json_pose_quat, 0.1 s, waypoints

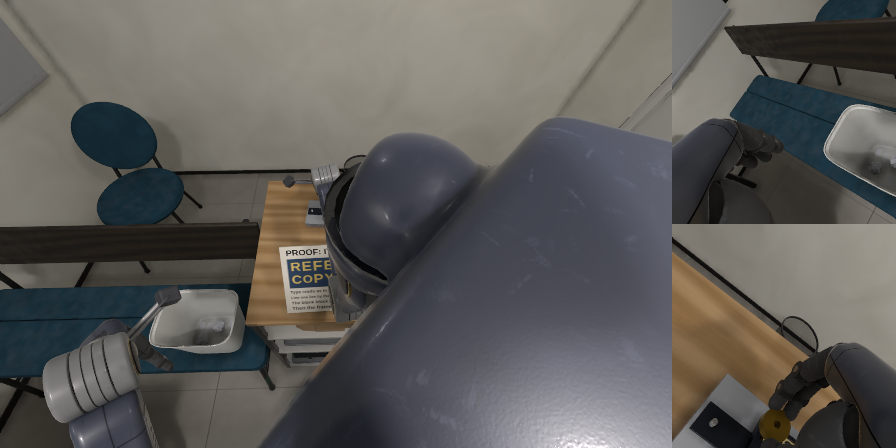R 388 -584 76, -1 0 -100, 49 -87 -1, 21, tips 15 29 125, 23 65 126, 7 65 125, -10 42 57, -22 42 52. L 429 3 229, 0 0 -100, -100 0 0, 96, tips 15 12 123, 21 -106 124, 4 -106 125, -13 -107 122, -28 -104 102. Base. Head -62 54. Camera 67 -67 772, 27 -52 -81, -88 -47 0
{"right": {"position": [0.388, -0.584, 0.076], "rotation": [0.002, -0.967, -0.254, 0.003], "gripper": 0.021, "thumb": [0.015, 0.029, 0.125], "index": [0.023, 0.065, 0.126], "middle": [0.007, 0.065, 0.125], "ring": [-0.010, 0.042, 0.057], "little": [-0.022, 0.042, 0.052]}, "left": {"position": [0.429, 0.003, 0.229], "rotation": [0.000, 0.707, -0.707, -0.001], "gripper": 0.096, "thumb": [0.015, 0.012, 0.123], "index": [0.021, -0.106, 0.124], "middle": [0.004, -0.106, 0.125], "ring": [-0.013, -0.107, 0.122], "little": [-0.028, -0.104, 0.102]}, "base": [0.000, 0.000, 0.000], "head": [-1.083, 0.943]}

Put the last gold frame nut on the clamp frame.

{"right": {"position": [0.402, -0.572, 0.070], "rotation": [0.002, -0.965, -0.263, 0.001], "gripper": 0.006, "thumb": [0.015, 0.036, 0.123], "index": [0.024, 0.062, 0.124], "middle": [0.006, 0.061, 0.124], "ring": [-0.011, 0.042, 0.057], "little": [-0.021, 0.042, 0.052]}, "left": {"position": [0.429, 0.004, 0.229]}, "base": [0.000, 0.000, 0.001], "head": [-1.081, 0.942]}
